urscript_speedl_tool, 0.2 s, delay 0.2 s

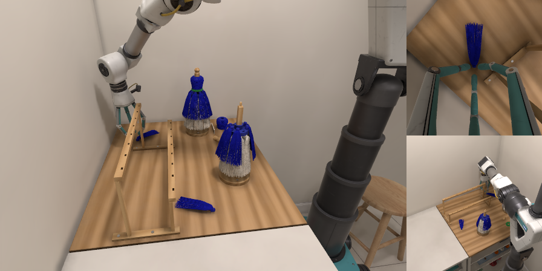R -285 472 854, 11 98 14, 43 8 -90, 22, tips 0 -18 200, 15 8 199, -15 9 199. Base. Camera 518, 0 49 87, 100 -1 0

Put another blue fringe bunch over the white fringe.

speedl(in_tool([-0.002, 0.003, 0.065, 0.00, 0.00, 0.00]), a=5)
rq_move(224)
set_thumb([0.000, 0.000, 0.000])
set_index([0.000, 0.000, 0.000])
set_middle([0.000, 0.000, 0.000])
set_base([0.000, 0.000, 0.00])
